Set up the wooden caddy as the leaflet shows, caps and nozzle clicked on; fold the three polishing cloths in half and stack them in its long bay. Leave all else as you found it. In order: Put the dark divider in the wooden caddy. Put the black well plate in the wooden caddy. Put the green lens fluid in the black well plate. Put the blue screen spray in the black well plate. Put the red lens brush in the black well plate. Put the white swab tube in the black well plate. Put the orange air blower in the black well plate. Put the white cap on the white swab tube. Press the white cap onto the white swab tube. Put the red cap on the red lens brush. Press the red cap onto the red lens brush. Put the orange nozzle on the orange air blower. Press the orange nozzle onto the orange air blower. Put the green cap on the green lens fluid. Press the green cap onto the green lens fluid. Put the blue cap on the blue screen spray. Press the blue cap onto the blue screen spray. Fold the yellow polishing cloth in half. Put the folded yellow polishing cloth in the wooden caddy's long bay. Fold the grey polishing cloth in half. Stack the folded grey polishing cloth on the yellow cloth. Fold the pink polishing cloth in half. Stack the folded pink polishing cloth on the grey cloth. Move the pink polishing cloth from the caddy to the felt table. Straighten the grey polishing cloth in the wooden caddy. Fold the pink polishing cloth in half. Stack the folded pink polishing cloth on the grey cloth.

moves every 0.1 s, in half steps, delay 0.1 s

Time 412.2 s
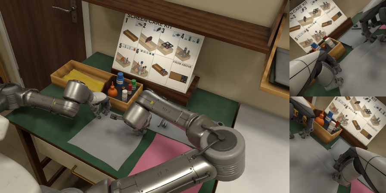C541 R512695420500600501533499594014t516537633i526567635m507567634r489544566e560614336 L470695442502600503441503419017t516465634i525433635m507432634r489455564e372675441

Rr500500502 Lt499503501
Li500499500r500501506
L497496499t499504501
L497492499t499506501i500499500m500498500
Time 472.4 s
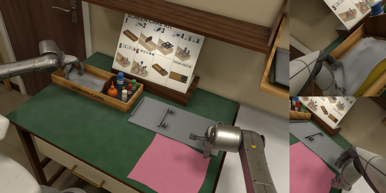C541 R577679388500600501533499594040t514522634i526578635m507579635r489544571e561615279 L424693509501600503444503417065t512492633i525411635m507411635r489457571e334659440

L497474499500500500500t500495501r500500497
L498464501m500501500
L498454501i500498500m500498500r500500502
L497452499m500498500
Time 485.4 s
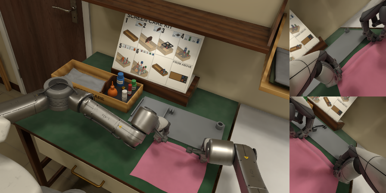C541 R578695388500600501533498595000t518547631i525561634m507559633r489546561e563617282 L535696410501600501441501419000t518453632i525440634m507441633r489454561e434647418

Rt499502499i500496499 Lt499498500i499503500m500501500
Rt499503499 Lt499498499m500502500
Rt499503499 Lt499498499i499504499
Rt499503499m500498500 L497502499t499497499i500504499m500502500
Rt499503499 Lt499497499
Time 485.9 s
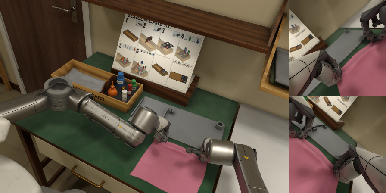C541 R578695388500600501533499595000t518547631i526560634m507559633r489547560e563617282 L535696410501600501441501419000t518452632i525441634m507442633r489454560e434647418

Rt499504499i499496499 Lt500496499i499505499m500502499
R497500497t500505499m500497499 L497500499t500495498m500503499
R497496497t500506498i499495499 L497498499t500494498i499505498
R497494499t500506498m499496499 L497494499t500494498i499506498
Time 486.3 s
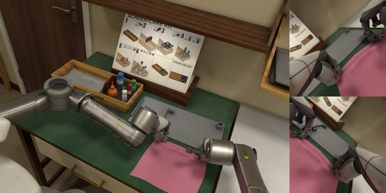C541 R578695388500600501533499595000t518548632i525559635m507558634r489547560e563617282 L535695410501600501441501419000t518451632i525441635m507444633r489454560e434647418

R497490499t500506498 L497488497t500494498
R497484499t500507498i499496499 L497482497t500494498m499502499
R497480497t500507498i499496499m500497499 L497480497t500493498m499503499
R497474497t500506498 L495474498t500493498i499506498
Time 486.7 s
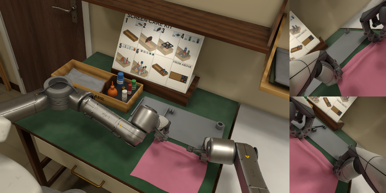C541 R578693387500600501533499594000t518549632i525559635m506555633r489547560e562617281 L535693409501600501441501419000t518451632i525442635m506444633r489454560e434646418

R496468495502500499500t500507498i499494498m500497499 L494470496502500499500t500493497
R495464493t500507498i499493498 L495466493t500493497i499507498m500503499
R495464493t500507498 L497464492t500493497
R494468496t500508497m500497499 L496466495t500493498
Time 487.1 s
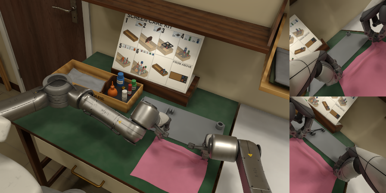C541 R578686386501600502533498594000t518549633i526558635m506554633r489547560e561616278 L535686408501600501441502419000t518451632i526442635m506445633r489454560e434642418

R494472496502500499500t500508497i498493498 L494472496502500499500t500492497
R496478495t500506498i498494498r500500499 L496478495t499499500i499503499m500499500r500499498
R497486497t499498501i499497499m500501501 Lt499502501i499502500m500498501r500499500
Rt500498500i500498499r500499502 Lr500501503
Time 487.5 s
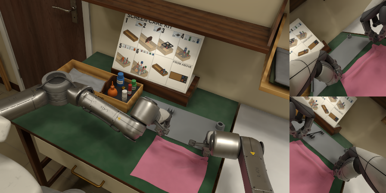C541 R577682386501600503533497594000t518548633i525558636m506554634r489547559e560615276 L534682408501600502441503419000t518453633i526442636m506444634r489453559e434640418

Rr500498504 Li499502499r500502504
R497498499 Lt500499500i500502499r500502504
R497500497t499495501i500503500m501505501r500499504 L497500499t499504500i500497500m501496501r500501503
R497502497t497485502i501513501m501516502r500499505 L497502497t497515501i501487501m501485502r500501505
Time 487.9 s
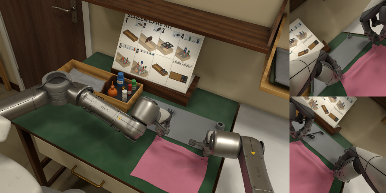C541 R577682386501600503533497594000t518546633i526558635m506556635r489545564e560616276 L534682408501600502441502419000t518454634i526442636m506443635r489455564e434640418

R497506499t496477501i501520500m501523500r500498507 L497506497t496522500i502480500m501479500r500501506
R496508499t497481500i500518500m500519500r500499506 L497508497t497520500i500482500m500482500r500501506
R495510498 L497510497
R496510495i499504500 L496510495
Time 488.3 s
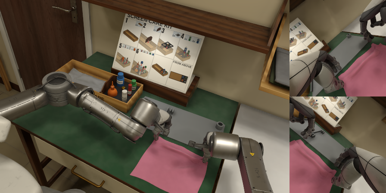C541 R577684386501600503533497594039t514524634i526579636m507579635r489544571e561616276 L534684407501600502441502419039t514477634i526421636m507421635r489457571e434642418

R496510495t500498500 L494512496501500497500t500501500
R497510497 L495512498
R495510498 L497512497
R497512497502500499500 L497510497
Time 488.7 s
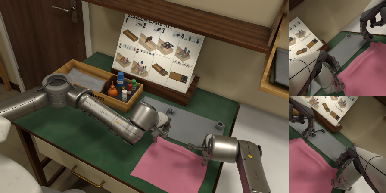C541 R577687385501600503533497594042t514522634i526579636m507580635r489544571e561616276 L534687407502600503441503419041t514478634i526421636m507420635r489457572e434644418

R497512497 L497510497
R497510497 L497510497
R495510498 L497512497
R497510497 L497510497
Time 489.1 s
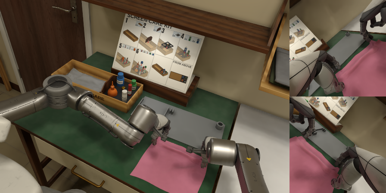C541 R577690385501600503533496594042t514522634i526580636m507580635r489544571e561616276 L534690406502600503441503419041t514478634i526421636m507420635r489457572e434645418

R497510499 L497510497
R497508499 L497510499
R497508499 L497510499
R497508499 L497508499
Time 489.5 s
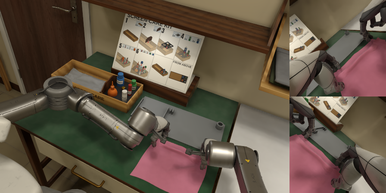C541 R577692385501600503533496594042t514522634i526580636m507580635r489544571e561617277 L534692406502600503441503419041t514478634i526421636m507420635r489457572e434647418

R497508499 L497508499
R497508499 L496508501
R497508499 L496508501
R497506499 L497508499
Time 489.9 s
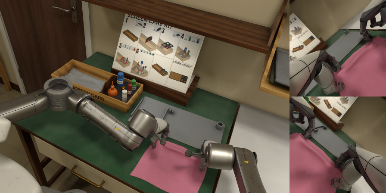C541 R577694384501600503533496594042t514522634i526580636m507580635r489544571e561617277 L534694406502600503441503419041t514478634i526421636m507420635r489457572e433648418

R497504499 L497506499
R497504499 L497502499
hold
hold
